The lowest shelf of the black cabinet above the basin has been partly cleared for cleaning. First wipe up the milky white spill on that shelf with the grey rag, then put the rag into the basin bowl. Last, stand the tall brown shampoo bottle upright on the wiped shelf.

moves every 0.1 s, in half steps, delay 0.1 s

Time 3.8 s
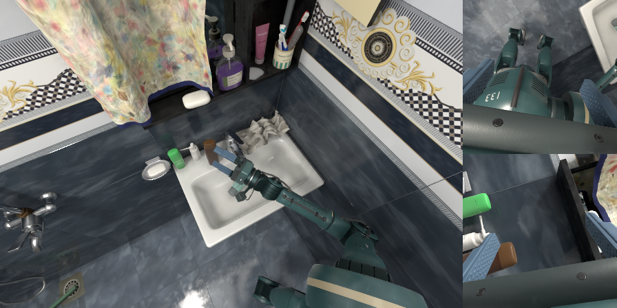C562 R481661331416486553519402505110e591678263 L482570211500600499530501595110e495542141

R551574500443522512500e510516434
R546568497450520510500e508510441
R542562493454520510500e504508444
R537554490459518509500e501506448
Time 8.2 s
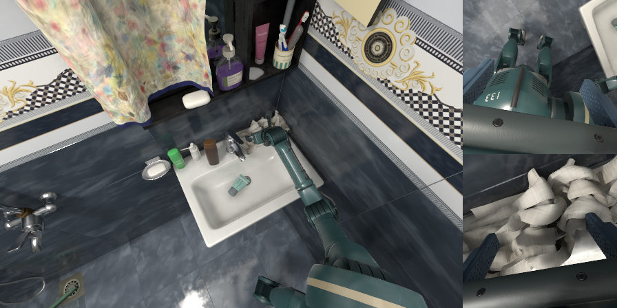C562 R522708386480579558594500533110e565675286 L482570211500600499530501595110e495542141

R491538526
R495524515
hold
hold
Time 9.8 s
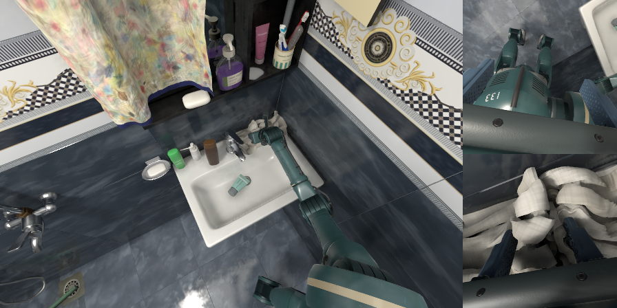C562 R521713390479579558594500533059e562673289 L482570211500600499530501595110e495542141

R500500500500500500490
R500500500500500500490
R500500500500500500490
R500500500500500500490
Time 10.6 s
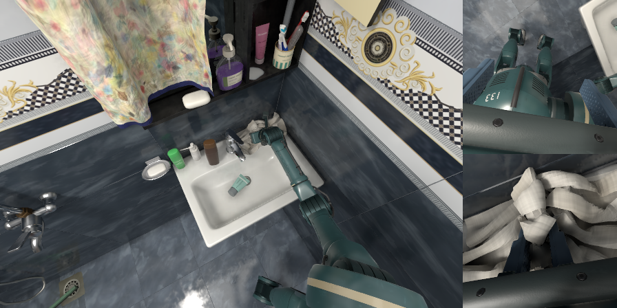C562 R521713390479579558594500533020e562673289 L482570211500600499530501595110e495542141

R500500500500500500490
R500500500500500500494
R500500500500500500495
hold
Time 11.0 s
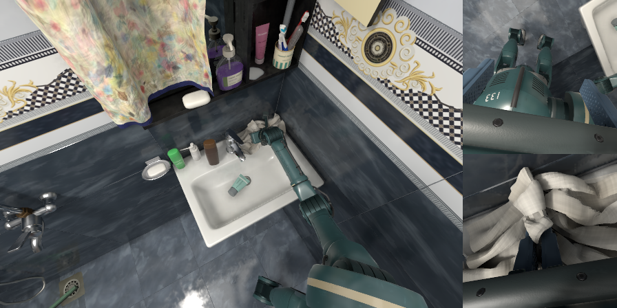C562 R521713390479579558594500533006e562673289 L482570211500600499530501595110e495542141

hold
hold
R500500500500500500490
hold
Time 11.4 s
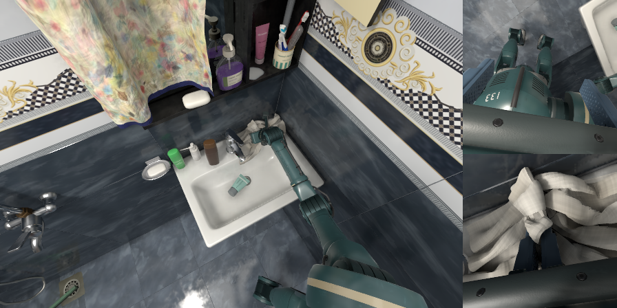C562 R521713390479579558594500533005e562673289 L482570211500600499530501595110e495542141

hold
R505472487506500502500
R507442475511502504500
R509420467517502506500
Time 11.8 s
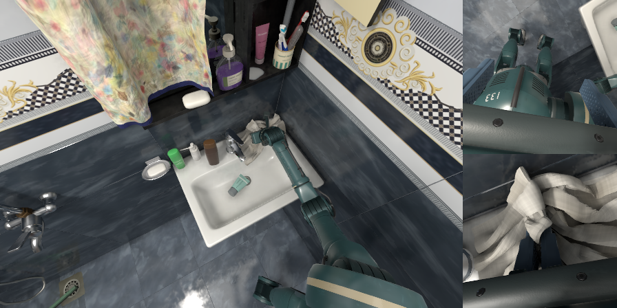C562 R522707387479576561595500533005e565676285 L482570211500600499530501595110e494542141

R510412465520502505500
R509408467518500504500
R506402470517500506500
R503396473519500507500
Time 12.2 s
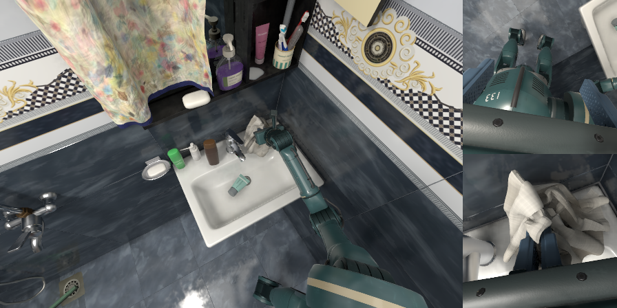C562 R524687380476566571595500532005e571679279 L482570211500600499530501595110e495542141

R499394478521500507500
R498394482519500507500
R497392484519500507500
R494388485519500507500e503484522
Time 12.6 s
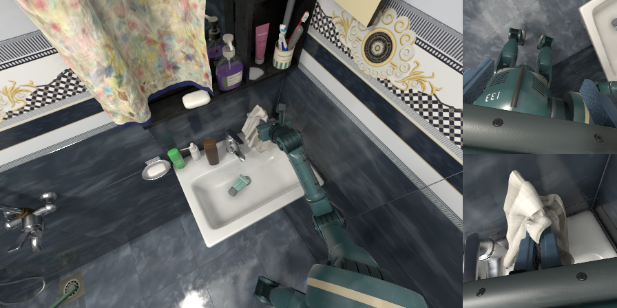C562 R524663375473553580595500532005e572678280 L482570211500600499530501595110e495542141

R494388487517498506500
R494390492513498505500
R495390496511496504500
R496390501509496503500
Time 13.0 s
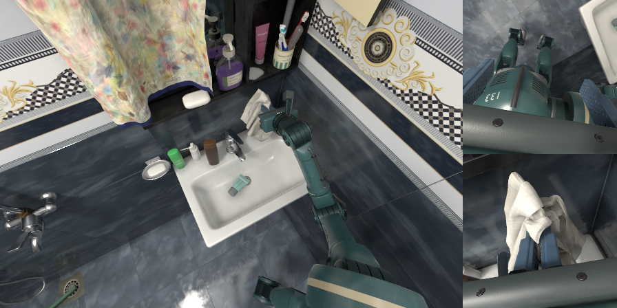C562 R523639373470543585594500533005e571672288 L482570211500600499530501595110e494541141

R494396506508494503500
R486412523506490502500
R479432542504486501500
R474460550502484501500
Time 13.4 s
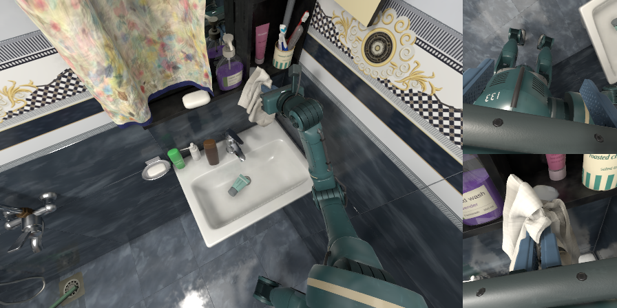C562 R521620378464540584592500539005e569660300 L482570211500600499530501595110e494541141

R475484548502484501500
R485496531
hold
hold
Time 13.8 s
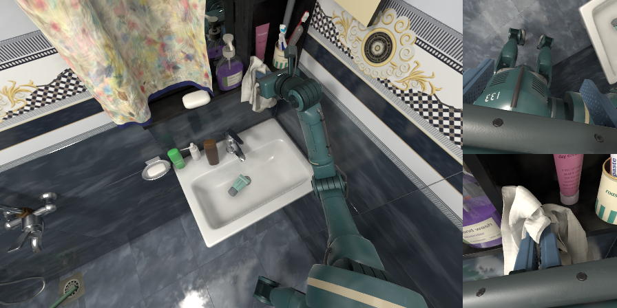C562 R517617385458539582589500546005e568656303 L482570211500600499530501595110e494541141

hold
hold
hold
hold
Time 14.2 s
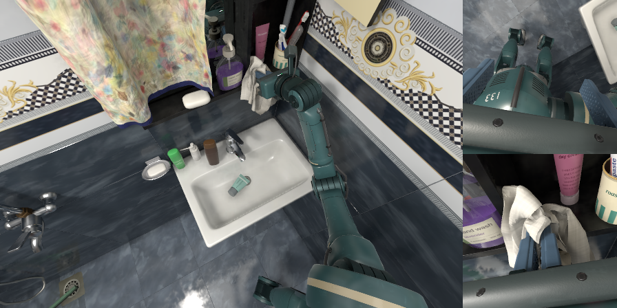C562 R517618385458539582589500545005e568656303 L482570211500600499530501595110e494541141

hold
hold
hold
hold
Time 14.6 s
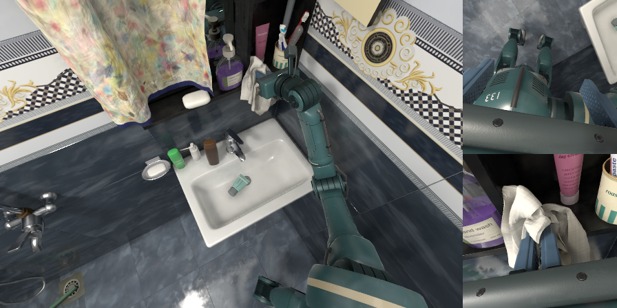C562 R517618385458539582589500545005e568656303 L482570211500600499530501595110e494541141

hold
hold
hold
hold
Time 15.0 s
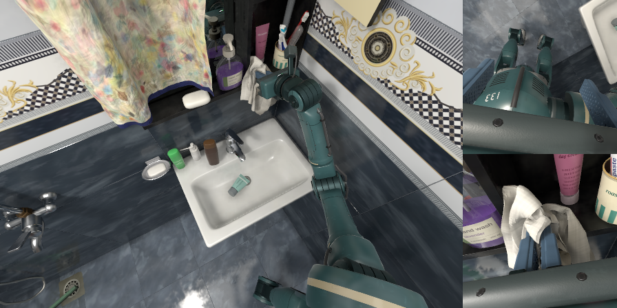C562 R517618385458539582589500545005e568656303 L482570211500600499530501595110e494541141

hold
hold
hold
hold
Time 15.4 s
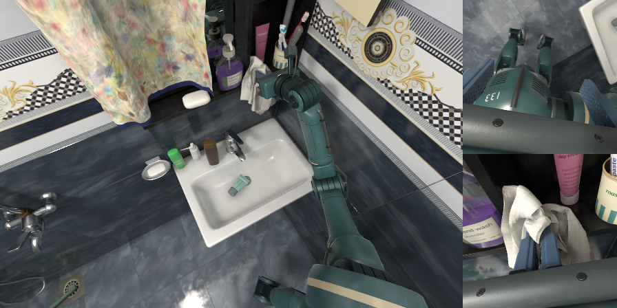C562 R517618385458539582589500545005e568656303 L482570211500600499530501595110e494541141

hold
hold
hold
R497500501
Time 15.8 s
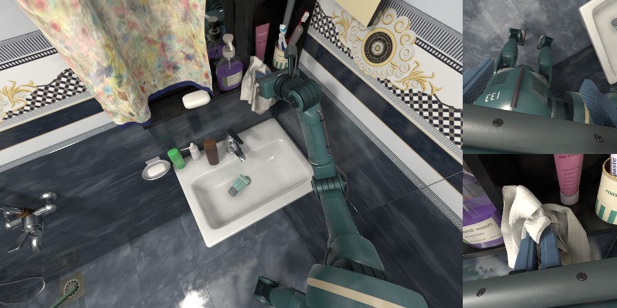C562 R517618385458539582589500545005e568656303 L482570211500600499530501595110e494541141

R490502518500498500500
R479504537
R476506547501500503500
R473508548
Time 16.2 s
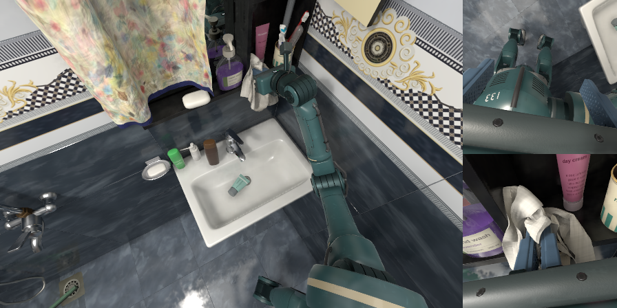C562 R514618391458539582589500546005e567653305 L482570211500600499530501595110e494541141

R477510541
R485512531502498501500
R488512515
R489508501
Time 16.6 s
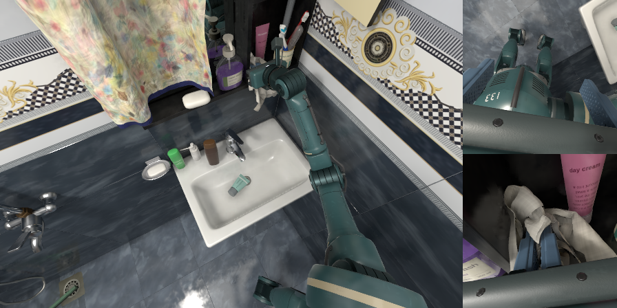C562 R510621398457537582589500546005e565650307 L482570211500600499530501595110e494541141

R492506491
R496504486
R501504485
R505504485
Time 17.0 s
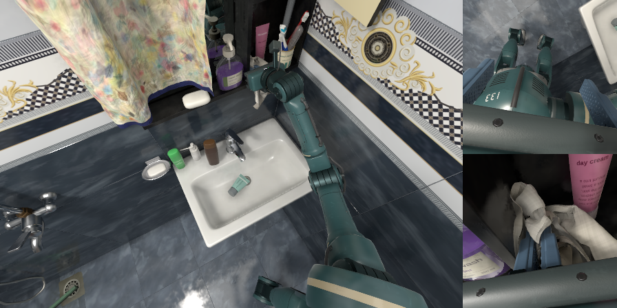C562 R509621396457537582589500546005e565652306 L482570211500600499530501595110e494541141

R510504489
R513502494
R513502500
R512504508
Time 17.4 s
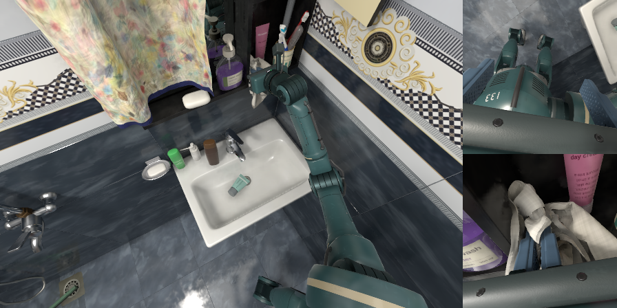C562 R512622394457537582589500547005e566654305 L482570211500600499530501595110e494541141

R508504513
R504502514
R499502515
R493502514
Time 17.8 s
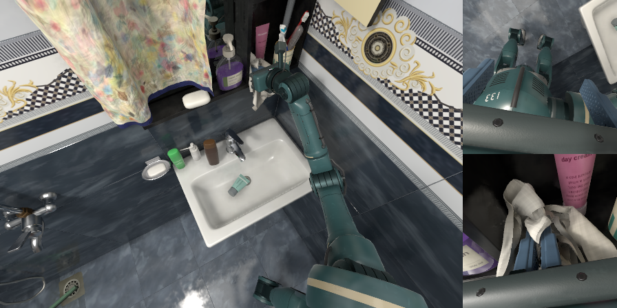C562 R513622397457538582589500546005e566653305 L482570211500600499530501595110e494541141

R488502511
R485502506
R485502499
R487502494
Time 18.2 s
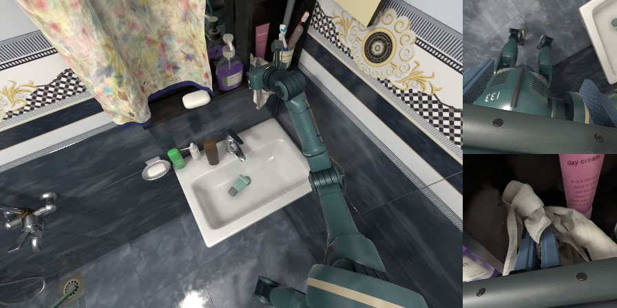C562 R510622398457537582589500546005e565651306 L482570211500600499530501595110e494541141

R491502489
R494502485
R501504485
R505502487
